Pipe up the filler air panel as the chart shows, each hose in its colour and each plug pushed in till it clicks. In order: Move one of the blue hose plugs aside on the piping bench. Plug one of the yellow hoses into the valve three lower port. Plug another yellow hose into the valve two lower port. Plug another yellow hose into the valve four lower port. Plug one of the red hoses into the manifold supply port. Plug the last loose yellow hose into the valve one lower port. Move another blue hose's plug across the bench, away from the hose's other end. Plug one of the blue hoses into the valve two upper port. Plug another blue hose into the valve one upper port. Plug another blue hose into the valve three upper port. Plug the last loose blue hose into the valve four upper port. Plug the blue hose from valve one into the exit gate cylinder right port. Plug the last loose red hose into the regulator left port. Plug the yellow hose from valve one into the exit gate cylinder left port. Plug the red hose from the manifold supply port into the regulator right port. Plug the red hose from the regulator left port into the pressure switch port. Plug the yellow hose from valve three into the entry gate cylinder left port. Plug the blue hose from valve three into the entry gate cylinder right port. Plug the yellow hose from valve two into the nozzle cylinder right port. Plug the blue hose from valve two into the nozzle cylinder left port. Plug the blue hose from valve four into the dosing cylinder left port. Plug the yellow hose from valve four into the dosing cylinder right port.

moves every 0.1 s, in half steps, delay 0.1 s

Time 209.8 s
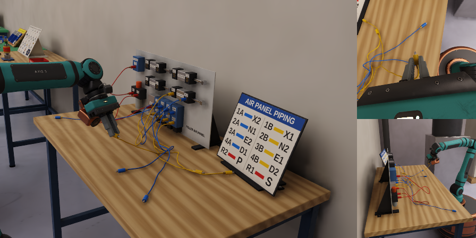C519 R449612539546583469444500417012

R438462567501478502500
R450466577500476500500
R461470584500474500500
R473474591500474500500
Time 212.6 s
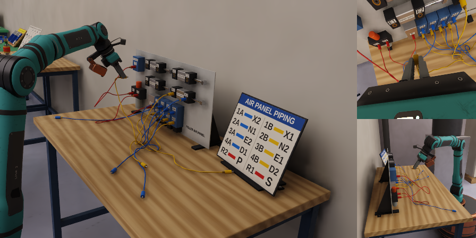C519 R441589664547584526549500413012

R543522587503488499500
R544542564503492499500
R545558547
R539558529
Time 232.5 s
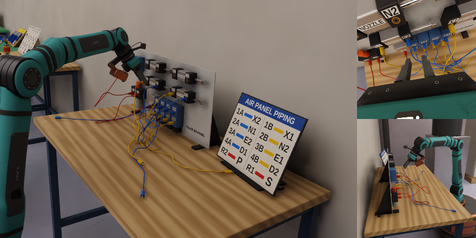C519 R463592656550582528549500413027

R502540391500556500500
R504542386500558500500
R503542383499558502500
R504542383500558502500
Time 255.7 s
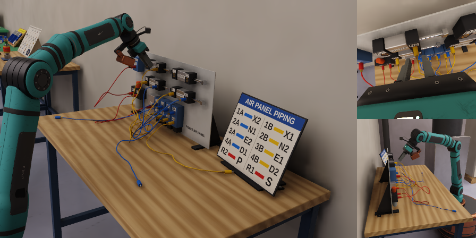C519 R468574665551578535557500418028

R432496483498536503500
R432518500498554503500
R429532509499568506500
R423538513498578510500
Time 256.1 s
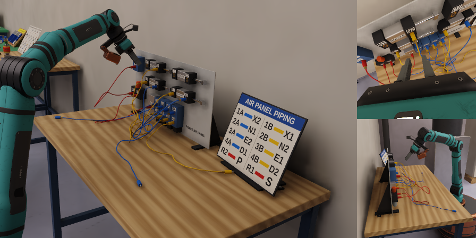C519 R455574663557580521534500406028

R419542513499582516500
R417542513500584524500
R418542513503584528500
R417542515507584527500
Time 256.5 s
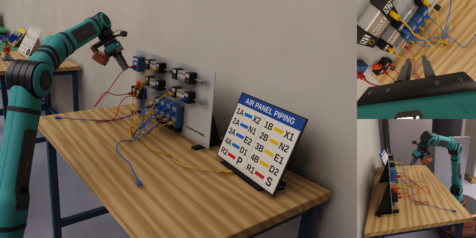C519 R440581665550586492483501401028

R417542514510584524500
R414542512512584521500
R414542513512584518500
R415542513514584515500
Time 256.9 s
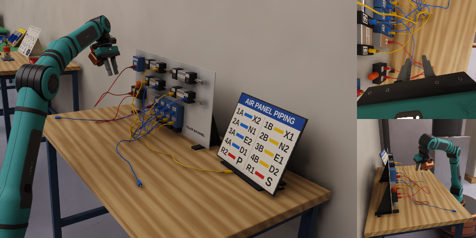C519 R425590668529593477435502424028

R416542515513584513500
R416542513511584509500
R416542513509584505500
R416544515507584503500
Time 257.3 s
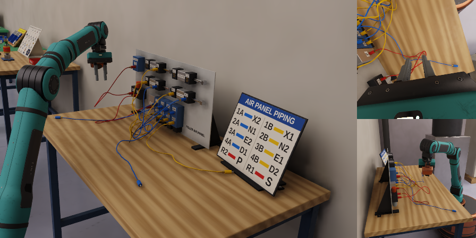C519 R412597671511596475408501462028

R415542515506584502500
R418540514506584501500
R416540515502584500500
R417540515500584502500
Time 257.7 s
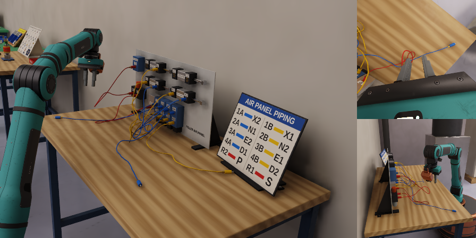C519 R394606675496597476402501522028

R417540514495584504500
R418540513494584507500
R416540512494582509500
R416540515493582511500
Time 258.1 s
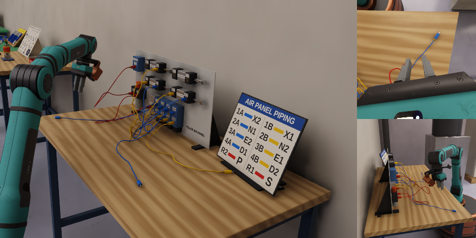C519 R381614677483596479423501564028

R418540515493582513500
R422540513493580517500
R431544511495570518500
R442556508497558514500
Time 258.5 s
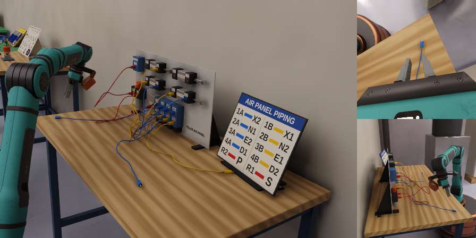C519 R364623681465593489471500596028

R459564507500540508500
R477562503501522504500
R494544499
hold
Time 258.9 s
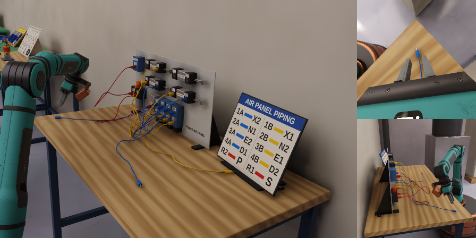C519 R357634682458591497494500600028

hold
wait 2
R498498498
R494508498
R488528497500498500500
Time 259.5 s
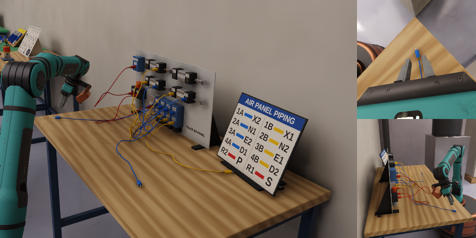C519 R357636682458591498495500600028

R482546499500496500500
R478558499500494500500
R480558499
R486548497
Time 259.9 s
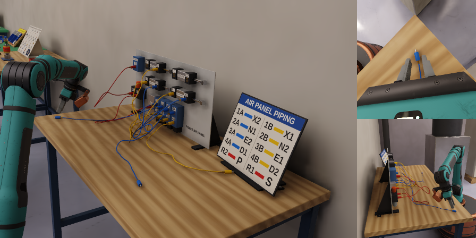C519 R354644682458591497492500600028

R494530498
R498512498
hold
hold
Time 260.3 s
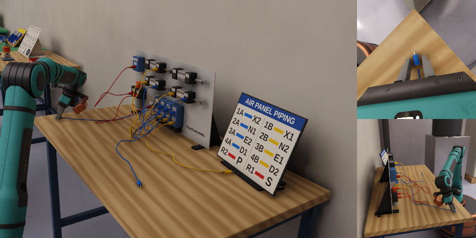C519 R353651682458591496491500600028

R498496496500500500472
hold
hold
hold
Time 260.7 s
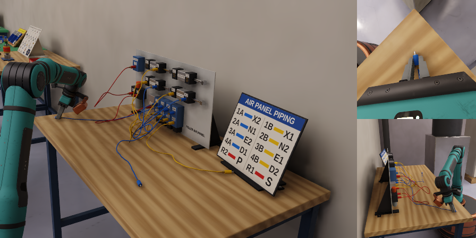C519 R353651682458591496492500600012

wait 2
R497478494500498500500
R495456488500496500500
R492428481502492500500
R492412477502490500500
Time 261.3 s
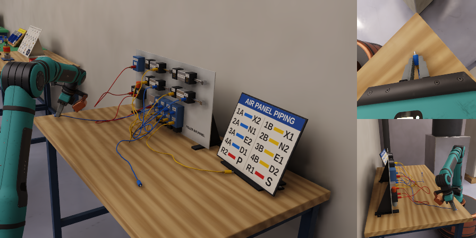C519 R352646681458591496490500599012

R495402473500486500500
R499402474500480498500
R508410475498470498500
R518422477500460498500
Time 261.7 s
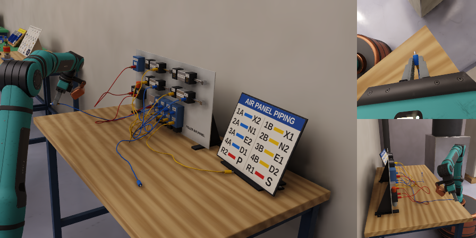C519 R352629677459591492480499598012

R529436480500450498500
R537444482501444498500
R539450483500440496500
R540452484503440495500
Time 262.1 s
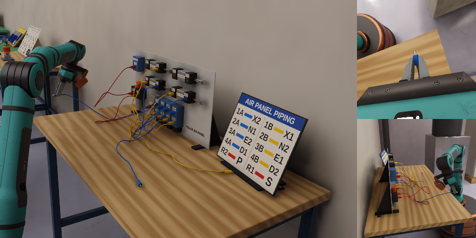C519 R358617673465592480450499587012

R540454483505440492500
R539452483510440490500
R539452482513440490500
R541452483512442490500
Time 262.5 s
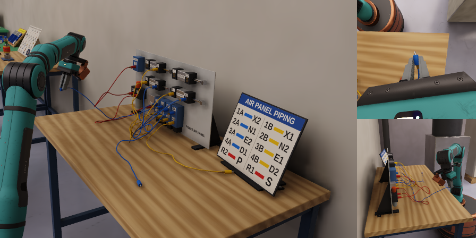C519 R365609671479594474421500561012

R540452484512442492500
R540452485510442494500
R541452484509440496500
R541454484508440497500
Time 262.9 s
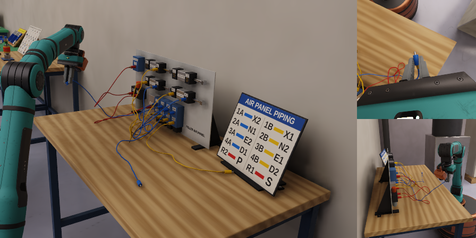C519 R372602669492597475405500532012

R542454484508440498500
R540452485508442499500
R540452483506442500500
R539452483504442500500
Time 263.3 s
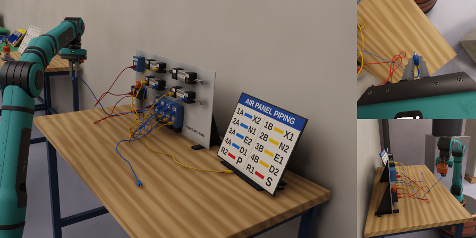C519 R381592666503598480401500489012

R539452484500440500500
R541452484500440500500
R542454485498440499500
R541452484498442499500
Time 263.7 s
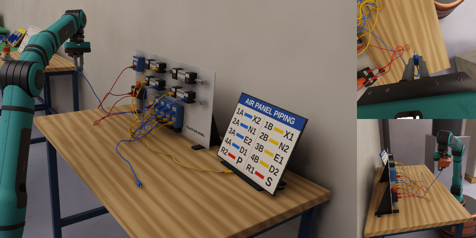C519 R388584664509598483412500452012

R538452483498442499500
R539452484498442496500
R545454486497440494500
R553458493495438491500
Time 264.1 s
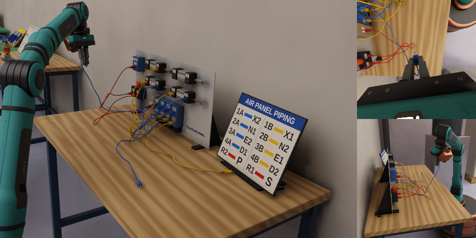C519 R396576661517598486436500423012

R562466503493438488500
R569474515494438482500
R578484525495440480500
R583488532496440478500
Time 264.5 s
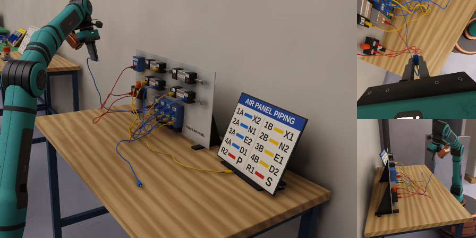C519 R406571662527596491467500406012

R589492536497442480500
R588494538499442480500
R588496540503442482500
R588494538505440482500
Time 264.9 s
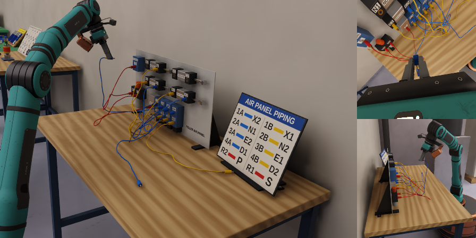C519 R425569670541591503509499400012

R588494538506440483500
R586496537508444483500
R578506538507452486500
R570516534507462490500
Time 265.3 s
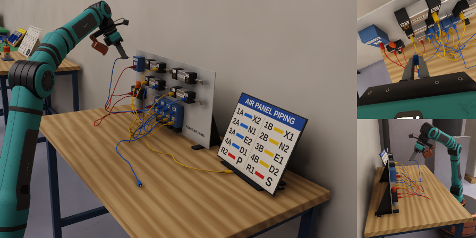C519 R441569677546586522545499410012

R562540533506476494500
R551558532504488498500
R540558527
R526546518
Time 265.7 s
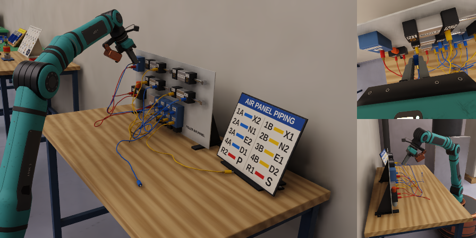C519 R452577684545584531557500418012

R514524508
hold
hold
hold
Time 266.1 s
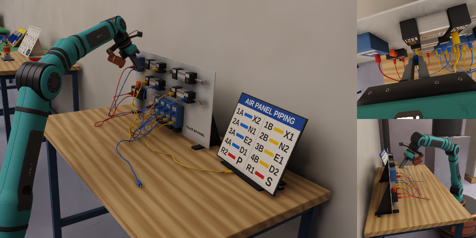C519 R455582686545584531557500418012

R500498497
hold
R503494500497500505500
R508488503489500516500
R513486506486500520500
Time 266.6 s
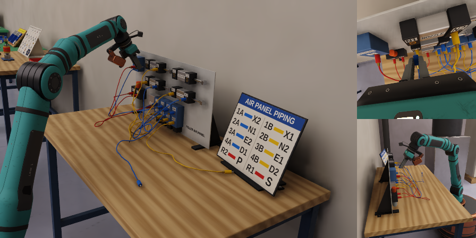C519 R455582686543585530557500418012

R513488506
R509490504497500505500
R506492502
R508494503
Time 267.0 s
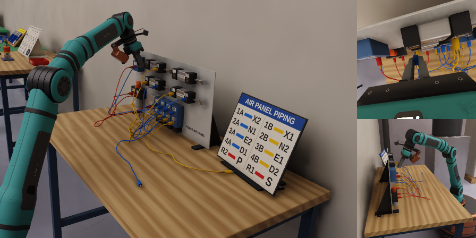C519 R458580688536590525557500418012

R509498504
R509498504
R509498504
R509496504
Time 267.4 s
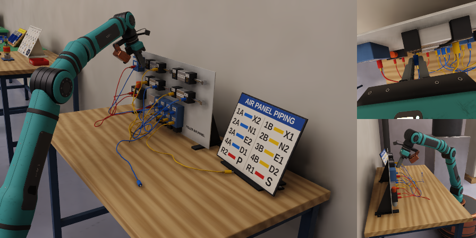C519 R459580689536590525557500418012

R513498506
R513500506
R514500508
hold
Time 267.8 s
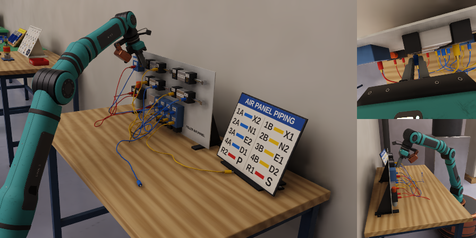C519 R461580690535590524557500418012

hold
R502500501
R498498496
R495498494
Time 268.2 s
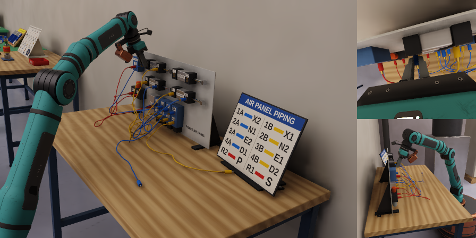C519 R461580690536590524557500418012

hold
hold
R496496495499502502515
hold
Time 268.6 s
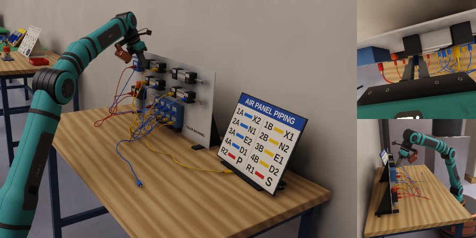C519 R461580690537590526557500418014

R496496495500500500500
hold
R496494495
R486480488
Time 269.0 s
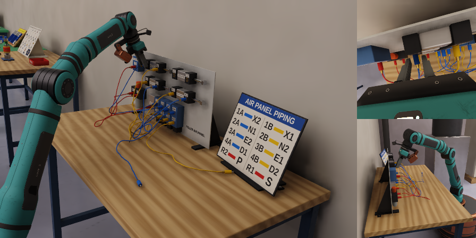C519 R461580690536590525557500418027

R473466479
R454450465
R443446453500502500500
R449462437500508500500
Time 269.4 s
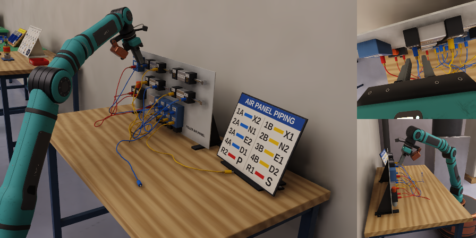C519 R457576687536590525557500418027

R465484424500516500500
R488510410501526498500
R506526397501532498500
R514536383501538498500
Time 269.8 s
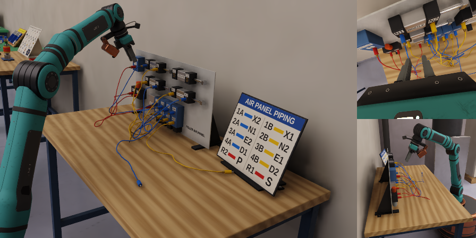C519 R450573672540589521547500412027

R516542374501542498500
R516544370501544498500
R518544369501544498500
R518544368501544498500
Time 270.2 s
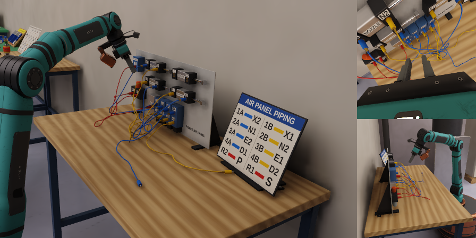C519 R453580652545589512526500403027

R517544369498544498500
R515544371498546498500
R516544371498546498500
R517544370500544498500
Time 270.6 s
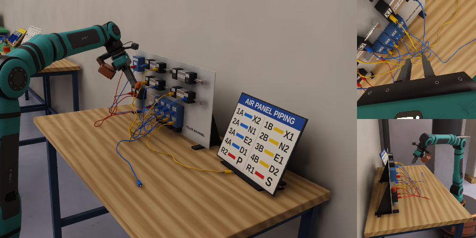C519 R456589628548588499497500400027

R517544370498544498500
R518542369497544496500
R518544370497546497500
R516544369499546498500
